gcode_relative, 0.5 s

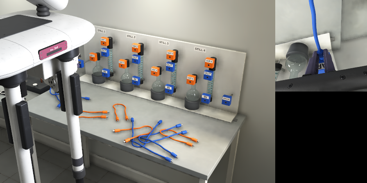R 827 424 128, 42 -1 -91, 1 100 0, 14. Base. Camera -821 -1004 999, 77 45 -44, 51 -86 1

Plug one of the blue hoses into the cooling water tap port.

G91 G1 X8.2 Y0.5 Z0.2 A-2.0 B0.1 C0.1 S0.0
